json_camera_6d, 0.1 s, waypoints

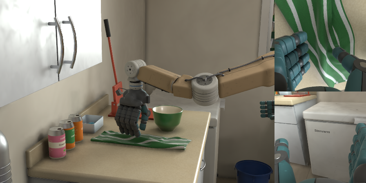R 823 135 2325, -99 12 5, 2 -22 98, 156, tips 0 -96 181, 43 93 184, 14 93 184, -14 93 184, -43 93 184. L -5 160 1650, 1 98 22, 63 -18 75, 59, tips 0 44 180, 43 -40 184, 14 -40 184, -14 -40 184, -43 -40 184. Camera 1521, 0 -97 -23
{"right": {"position": [0.823, 0.135, 2.325], "rotation": [-0.126, -0.969, -0.211, 0.018, -0.215, 0.976], "gripper": 0.156, "thumb": [0.000, -0.096, 0.181], "index": [0.043, 0.093, 0.184], "middle": [0.014, 0.093, 0.184], "ring": [-0.014, 0.093, 0.184], "little": [-0.043, 0.093, 0.184]}, "left": {"position": [-0.005, 0.160, 1.650], "rotation": [-0.773, -0.135, 0.620, 0.634, -0.176, 0.753], "gripper": 0.059, "thumb": [0.000, 0.044, 0.180], "index": [0.043, -0.040, 0.184], "middle": [0.014, -0.040, 0.184], "ring": [-0.014, -0.040, 0.184], "little": [-0.043, -0.040, 0.184]}}

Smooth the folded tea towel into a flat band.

{"right": {"position": [0.823, 0.136, 2.326], "rotation": [-0.125, -0.969, -0.212, 0.019, -0.216, 0.976], "gripper": 0.156, "thumb": [0.000, -0.096, 0.181], "index": [0.043, 0.093, 0.184], "middle": [0.014, 0.093, 0.184], "ring": [-0.014, 0.093, 0.184], "little": [-0.043, 0.093, 0.184]}, "left": {"position": [-0.005, 0.179, 1.654], "rotation": [-0.773, -0.135, 0.620, 0.634, -0.176, 0.753], "gripper": 0.059, "thumb": [0.000, 0.045, 0.180], "index": [0.043, -0.041, 0.184], "middle": [0.014, -0.041, 0.184], "ring": [-0.014, -0.041, 0.184], "little": [-0.043, -0.041, 0.184]}}
